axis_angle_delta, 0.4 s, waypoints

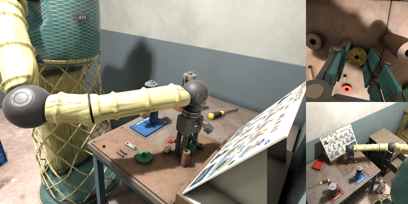R 737 67 22, 0 0 -100, -25 -97 0, 35. Base. Camera 1003 -466 490, -57 69 -43, 75 66 6

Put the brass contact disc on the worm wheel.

position: -3.4 -1.7 4.6; rotation: -0.03 -0.99 0.13 10.0; gripper: 0.0
base: 0.0 0.0 0.0
